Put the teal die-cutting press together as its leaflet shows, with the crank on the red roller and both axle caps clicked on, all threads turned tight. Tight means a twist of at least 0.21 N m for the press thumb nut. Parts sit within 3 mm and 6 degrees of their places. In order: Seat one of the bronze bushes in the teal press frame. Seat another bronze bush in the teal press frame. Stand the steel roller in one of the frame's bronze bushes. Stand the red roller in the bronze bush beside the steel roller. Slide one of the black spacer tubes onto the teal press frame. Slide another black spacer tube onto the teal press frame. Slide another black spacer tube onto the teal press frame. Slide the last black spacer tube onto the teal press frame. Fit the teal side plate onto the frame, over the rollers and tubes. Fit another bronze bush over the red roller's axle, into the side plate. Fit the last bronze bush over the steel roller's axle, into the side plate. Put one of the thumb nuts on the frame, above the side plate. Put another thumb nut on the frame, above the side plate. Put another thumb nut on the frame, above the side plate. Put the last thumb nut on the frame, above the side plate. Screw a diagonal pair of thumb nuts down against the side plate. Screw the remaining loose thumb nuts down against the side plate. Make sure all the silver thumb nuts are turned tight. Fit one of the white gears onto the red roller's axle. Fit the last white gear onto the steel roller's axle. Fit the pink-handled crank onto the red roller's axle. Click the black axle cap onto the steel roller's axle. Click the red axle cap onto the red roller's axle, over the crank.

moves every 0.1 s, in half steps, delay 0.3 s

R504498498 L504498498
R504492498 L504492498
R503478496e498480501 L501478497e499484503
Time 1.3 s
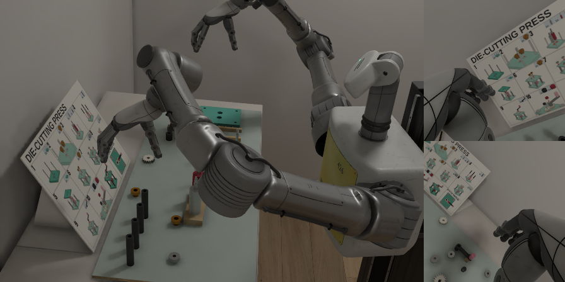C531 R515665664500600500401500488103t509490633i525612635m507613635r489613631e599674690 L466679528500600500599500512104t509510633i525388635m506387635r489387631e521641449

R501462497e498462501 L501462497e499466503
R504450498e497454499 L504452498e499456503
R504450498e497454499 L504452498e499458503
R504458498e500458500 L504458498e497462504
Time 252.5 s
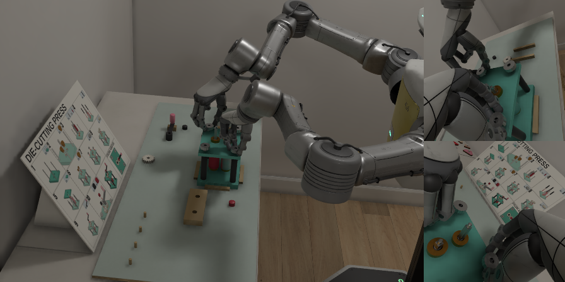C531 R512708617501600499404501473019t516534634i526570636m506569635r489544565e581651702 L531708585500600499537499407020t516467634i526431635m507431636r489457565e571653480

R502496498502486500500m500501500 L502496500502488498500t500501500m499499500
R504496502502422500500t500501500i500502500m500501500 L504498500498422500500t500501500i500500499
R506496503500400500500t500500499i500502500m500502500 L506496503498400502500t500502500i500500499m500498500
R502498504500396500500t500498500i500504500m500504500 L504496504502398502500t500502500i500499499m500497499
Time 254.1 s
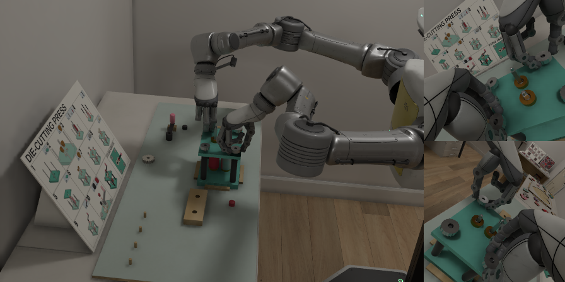C531 R512708617500600501484501401022t516533634i526572635m506571636r489544571e578660700 L531708586500600500600500495024t515471634i526431635m507431635r489457571e563653495

R504498500498598502500t501516495m500491497r500500497e503510506 L502498500504600500500t501483496i498510498m500506497
R504498500498598504500t501516495r500500497 L502496500504598500500t501485496i498510497m500507497r500500497
R504496498500598504500t501515496r500500497 L500498500502598498500t501485496i498512497m500508497r500500497
R502496498500580502500t501515496r500500497 L500498500502580500500t501485496r500500497
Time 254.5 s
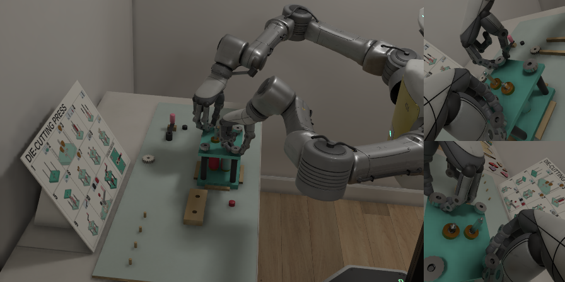C531 R512708617502600501422502437020t516534633i526570635m507570635r489544568e582656706 L531708585500600499570499429020t516467634i526430636m507432635r489457569e570655481

R502496500500544502500t501515496r500501497 L502496502504544500500t501486496r500500497
R502496500t501516495r500501497 Lt501485495r500499497
Rt501516495i499492498 Lt501485495r500499497
Rt501516495r500501498 Lt501485495r500499497
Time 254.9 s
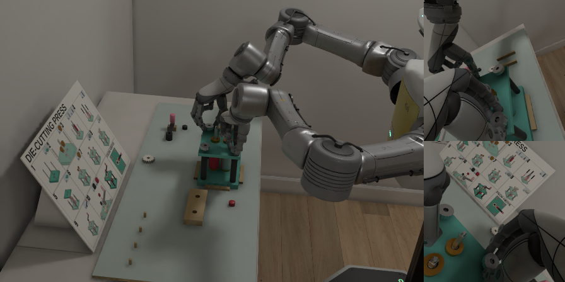C531 R512708617500600499401500487020t516533634i526569635m507569635r489544564e579657701 L530708585500600500524500403020t516467634i526431636m507432635r489457565e571653480

R502496500500518500500t500509498i499495499m500496499r500501499 L502498500500518500500t500491498i499506498m500504499r500500499
R502498500500556500500t500501500i499500500m500499500r500500501 L500498500498556500500t500499500i500501500m500501500r500501502e476544524
R502498498500566500500t500499500m500500499 L502498500500566500500t500501500i500499500m500499500
R502498500502506500500t500499500i500500499m500500499 L502498498500506500500
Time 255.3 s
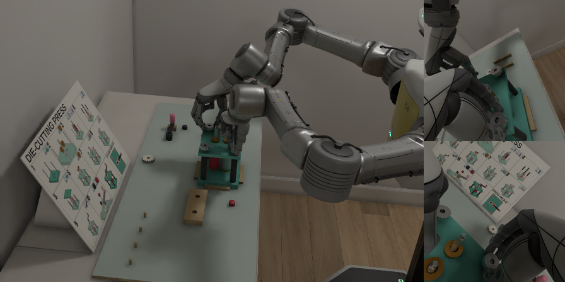C531 R512708617500600500400500492020t516533634i526569635m507569635r489545561e578657700 L530708585500600500518500402020t516468634i526431636m507432635r489455562e570654481

R504498502502438500500i500501500m500501500 L502498500498436500500t500501500i500500499m500499500
R506496503500406500500t500500499i500502500m500502500e534508559 L506496501498404500500i499500500
R502498504498398500500t500498499i500503500m500503500 L506498501502400502500t499503500i499498499m500497499e511504485
R500500502498398500500t500498500m500502500 L502498502502402502500i499497500m500497499e494532501
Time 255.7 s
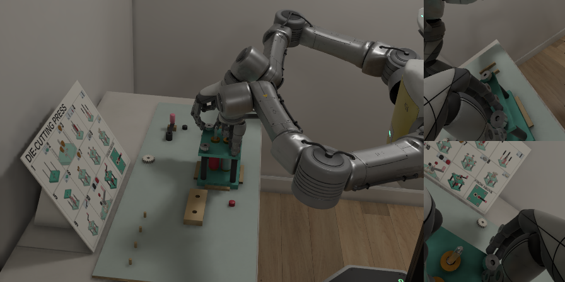C531 R512708616501600500400501498023t515530634i526570635m507570635r489545563e577657698 L530708585500600499513499401024t515469634i527428636m507430635r489456564e569657481

R500498500498400500500 L502498502502402502500i500498500
R500496502498402500500r500499501 L502498502500400502500i500498500r500500503
R500496502498402500500t500499500r500499504 L502498504500400504500i500500499r500500505
R500496500498400500500t500501500i500499500m500498500r500499509 L503496506500398504500t500499500i500504499m500500501r500500506
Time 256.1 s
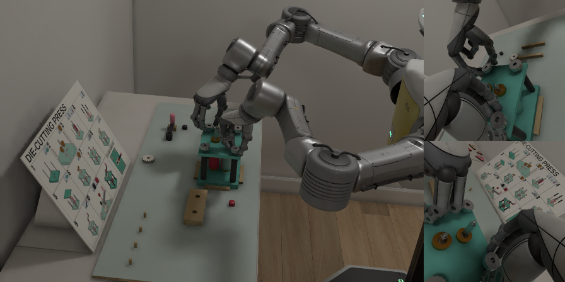C531 R512708617501600502427502431028t515529634i526573635m507573635r489545563e582657706 L530708585501600500575499434029t515472634i525425636m507427635r489456564e569660481

R500498498498394498500t501504500i500496500m500495500 L502496504498394502500t501496501i500506500m500504501e455488595
R502498498498404498500m500495500 L502498504498406502500i500504500e465462594
R504498498498478498500i500501500m500498500r500500501 L502498502498480502500t500501500i500505500m500505500r500500501e495464527
R506498499500560500500t500499500i500499500 L502494502498560502500i500505500m500506500e521498448
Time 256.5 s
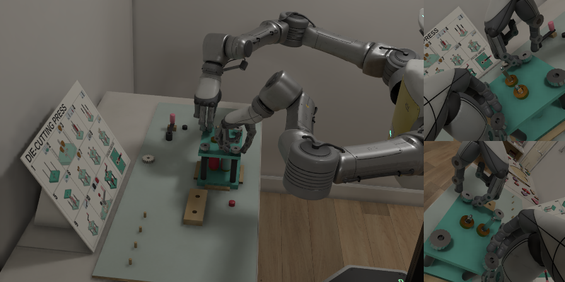C531 R512708617500600502492502400026t515530634i526573635m507572635r489543570e577662698 L530708585501600501600499503027t515471634i526429635m507427635r489457570e561660496

R508496499500598500500t500505499i499496499m500497499r500500499 L506494497500596500500t501492498i500502499m500502499
R506496499500602502500t501511497i499492498m499492497r500500497 L504496496500602502500t502486497i499503499m500504498r500500498
R504498500498600502500t501516495i499491498m499490496 L502498498502600502500t502481495i499507497m500507496r500500497
R504498500498598502500t501515495r500500497e507512513 L500498500504600500500t501483495i498510497r500500497
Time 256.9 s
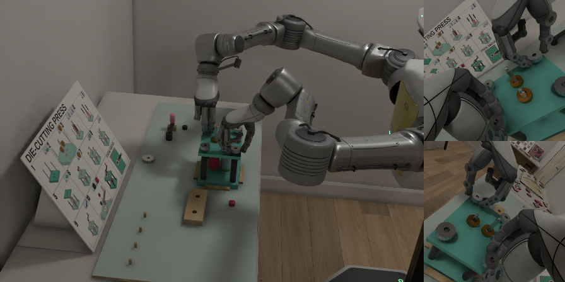C531 R512708617501600501471502404023t515532634i526572635m507571636r489544571e579659702 L531707586501600499598499482023t515471634i526431636m507432636r489457571e564657492

R504498498498598502500t501515496r500500497 L500498500504598500500t501484496m499508497r500500497
R502498498498600502500t501514496i498492498r500500497 L500498500502598500500t501484496r500500497
R502498498500598502500t500510497i499495498m500494498 L500498498502598500500t501489497i499507498m500505498r500500498
R502498498500600502500t500503499i500499500m500498500r500500501 L498498498502600498500t500497499i500502499m501501499r500500501e478532526
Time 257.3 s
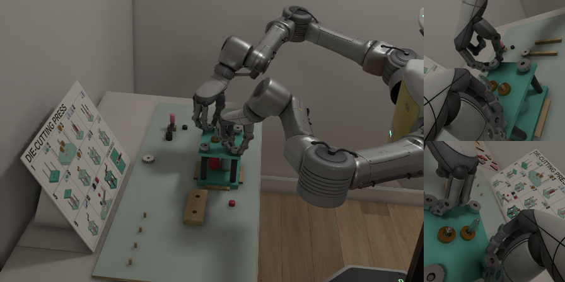C531 R512708617502600501415502448019t516534633i526570635m506569635r489544567e582658705 L530708585500600499561499421020t516467634i525431635m507432635r489457568e570657480

R502498498502592502500t500500499i500501500m500501500r500500502 L500496500504592498500t500501500i501500500m501500500r500500502
R502498498502526502500e488494477 L502498500504526498500i500501500m501500500
R502498500502446500500t500501500i500501500m500502500 L502498500500446500500t500501500i499500500m500499500e516490476
R506496503500404500500t500501500i500502500 L506496499498404502500t500501500i499500500
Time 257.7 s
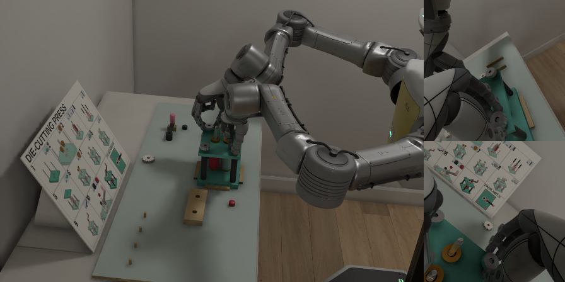C531 R512708617501600499401501516022t516532634i526570635m506569635r489544567e576658695 L530708585500600500495500400022t516468634i526429636m507431635r489457567e568661484

R504496504500396502500t500499500i500503500m500502500 L506496503500396502500t500503499i499499499m499498499
R500498502498396502500t500499500m500502500 L502498504502396502500t500502500i500499499m500498499
R498498500498398500500m500501499 L502498502502398502500
R498498502498400498500 L502498502500400502500t500501500m500498500r500500502
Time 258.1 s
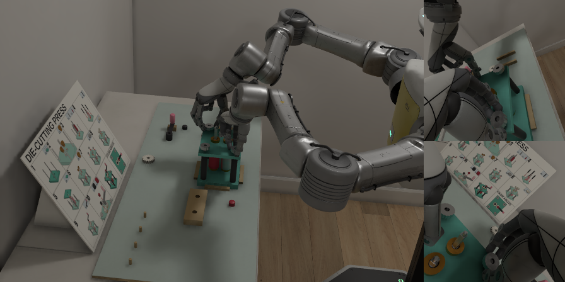C531 R513708617501600501407501463025t515531633i526573635m506572636r489544568e581658704 L531707585500600499546499411025t515469634i526427636m507429635r489457568e571658479

R500496502498400500500t500499500m500501500r500500502 L502498504500398502500t500501500
R502498500496396500500t500500501i499498500m500499501r500500504 L502498504500396502500t500499501i500501501m500501501r500500503
R500498500498392498500t500503501i499495500m500496501 L502498504498392502500t500497501i500504501m500504501e455484597
R502496498498408498500m500495500 L502496504498410502500t501496500e467458594
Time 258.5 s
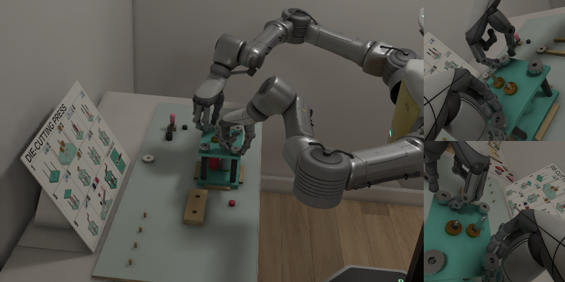C531 R512708617500600502456502410027t515530634i526574635m506573635r489544568e581659704 L530708585501600500594499466029t515471634i526426635m507426635r489457569e566660487

R504496496498486498500t501505500i500500499m501494500 L502496502498488502500t500499500i500507500m500506500e498464518
R506498497500566500500t500502499i500498499m501498499 L502494500498566502500t500497499i500502499m500501499e523504448
R506496499502600500500t501508498i500495499m500497498r500500498 L504496498498598502500t501491498i499503499m500503499r500500499
R506496499500602500500t501514495i499491498m499493496r500500497 L504496498500600502500t502485496i499505498m500505497r500500497
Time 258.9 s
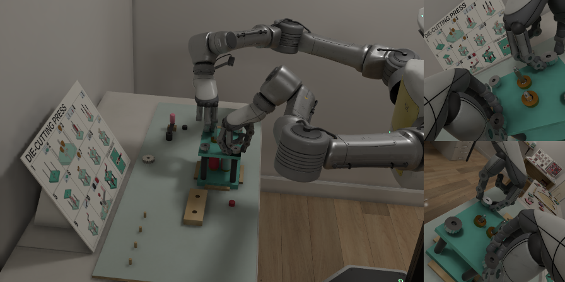C531 R511708617500600500506500400022t515532635i526572636m507569636r489544571e575663696 L530708586501600501599499515025t515471635i526431636m507431636r489457571e560654500

R504498500498600502500t501516495i499491498m499490496r500500497 L502498498502600500500t502482495i499509497m499508497
R504498498498598502500t501516495r500500497e507506511 L500498498504600500500t501484496i499510497r500500497
R504496498498598502500t501515496r500500497 L500496498504598500500t501484496r500500497
R504498498498598502500t501515496r500500497 L498498498502598500500t501484496m500508497r500500497
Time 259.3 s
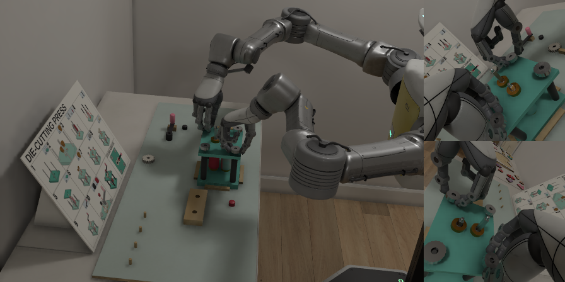C531 R512708617501600502437502422019t516534634i526571635m506570635r489544569e582656705 L531708586500600498584499446020t516468634i526431635m507432635r489457569e568658484

R502498498500600502500t501510497i499495499m500494498r500500499 L498498498502598500500t500490497i499506498m500505498r500500499
R502498498500602502500t500502500i500499500m500499500r500500501 L498498498502600500500t500498500i500502500m500501500r500500501e478536524
R502498496502588502500t500499500i500501500m500501500r500500502 L498496498504588498500t500501500i500499500m500499500r500500502
R500498498502518502500 L500498500502520498500
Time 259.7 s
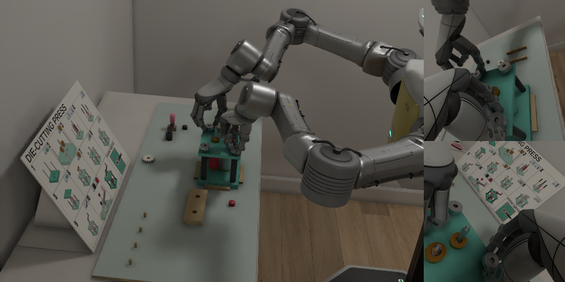C531 R512708617501600500401501483019t516534634i526570635m507569635r489544566e579658701 L530708585500600499527499404020t516467634i526431635m506432635r489457566e570656480

R502498500502444502500t500500499i500501500m500501500 L502498500500444500500t500501499i499500499m500500499
R506496503500406500500t500501499i500502500m500501500 L506496501498404500500t500502500m500499500
R504496504500396500500t500500499i500503500m500503500 L506496501500396500500t499504500i499499499m500497500
R500498502498394500500i500502500 L502498502502396502500m500497500
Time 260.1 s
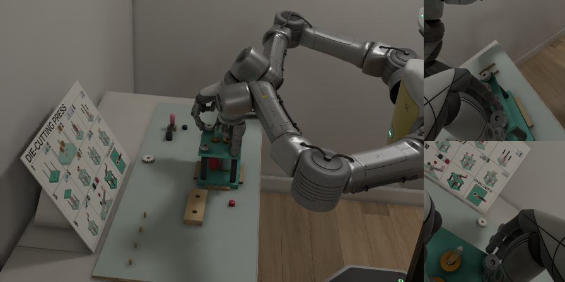C531 R512708616501600500400501500024t515530634i526571635m507570635r489544567e577658698 L530708585500600499511499401023t515468634i527428636m506430635r489457567e569659481

R498500500498396500500 L502498502502396504500t500502500
R498496502496398500500i500499500 L502498504500396504500m500499500
R500496502496398500500t500498501r500500502 L503496506500396502500r500500502
R500496500498396500500t500500501i499498500m500497500r500500504 L503496506500396502500t500498500i500501500m500502500r500500504
